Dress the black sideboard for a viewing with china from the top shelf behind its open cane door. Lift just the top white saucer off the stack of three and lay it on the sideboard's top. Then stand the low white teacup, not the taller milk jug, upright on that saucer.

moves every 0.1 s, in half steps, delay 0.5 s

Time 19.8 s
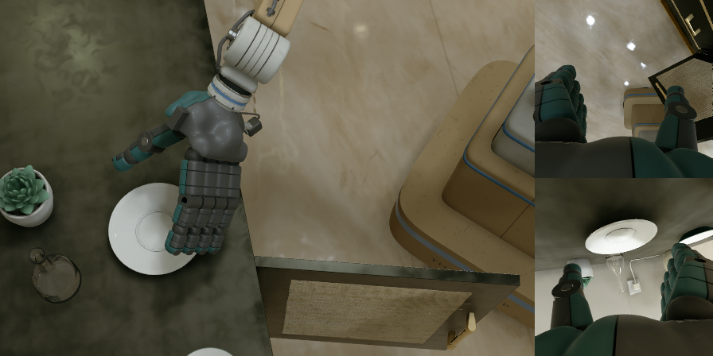C569 R466811361447558438563478425156t500404680i543593684m514593684r486593684l457593684e534795476 L619832258500600500417500556156t500597680i543407683m514407683r486407683l457407683e672790318

R594506544507520503500t500509499i500489500m500489500r500489500l500489500
R591520549506520501500t500510499i500490499m500490499r500490499l500490499
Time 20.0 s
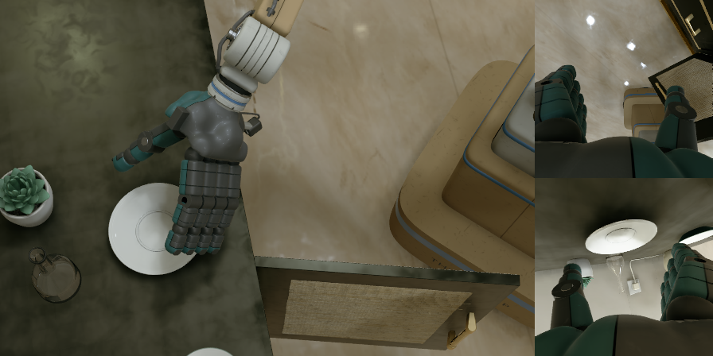C569 R467811362446558439562478425156t500404680i543593684m514593684r486593684l457593684e534795476 L619832258500600500417500556156t500597680i543407683m514407683r486407683l457407683e672790318

R584534553506520499500t500509500i500495500m500495500r500495500l500495500
R576544556505520497500t500504500i500497500m500497500r500497500l500497500
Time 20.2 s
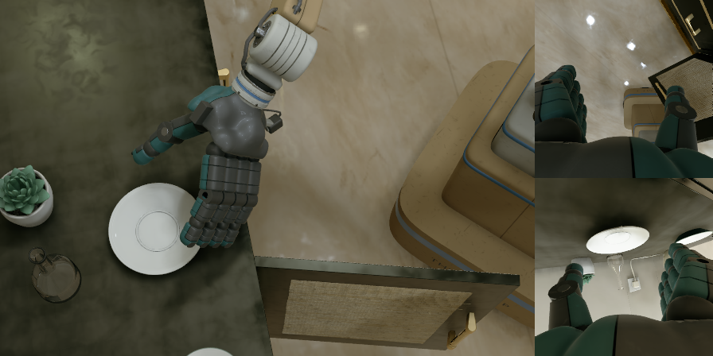C569 R475809364442558442559481422150t500410681i543586684m514586684r486586684l457586684e536796478 L619832258500600500417500556156t500597680i543407683m514407683r486407683l457407683e672790318

R567556559505520497500t500499500
R556564557505522497500t500502500i500498500m500498500r500498500l500498500
